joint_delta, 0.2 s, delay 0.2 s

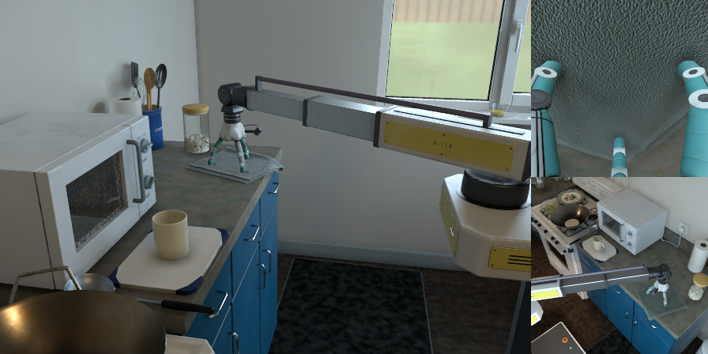R joints 32 223 223 1 -90 -100, 803 -446 19, 0 0 -100, 37 93 0, 142, tips 0 -81 147, 71 41 147, -71 41 147. Torso joints 724. Camera 357 1162 598, 19 -92 -36, -98 -20 0

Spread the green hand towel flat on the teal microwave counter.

R516505505500501312500t500499500i499498501m502500501 T499
